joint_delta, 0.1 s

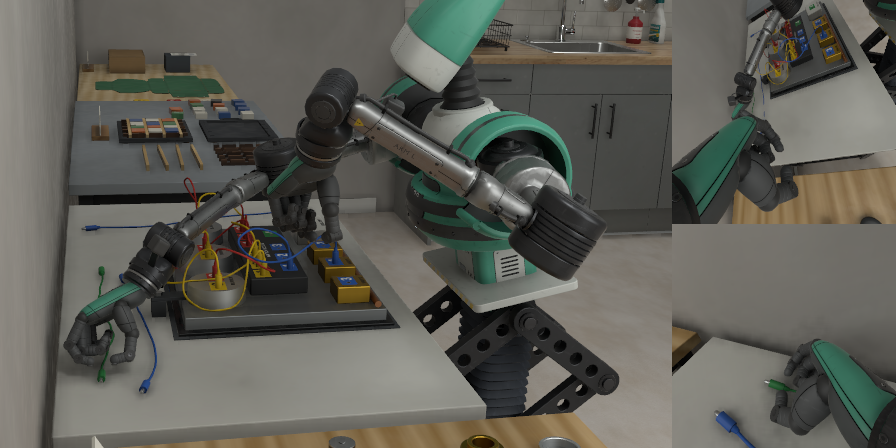R joints 87 -4 -92 45 57 -35 78, 683 170 14, 3 53 -84, 100 -5 1, 11, tips 17 28 107, 17 66 108, 6 44 74, -10 40 66, -22 39 59. L joints 88 82 -49 101 117 -104 -41, 401 370 262, -14 17 -98, -32 93 20, 11, tips 17 -28 106, 17 -66 108, 6 -43 74, -10 -41 66, -21 -39 60. Torso joints 194. Base. Camera 708 1620 680, -24 -93 -29, -97 24 4

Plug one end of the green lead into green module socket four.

R493490501484494501504501t499500499i500500500m500500499r500500500l500500500 L499500499500499501500500t500500500i500500500m500500500l500500500 B500500500
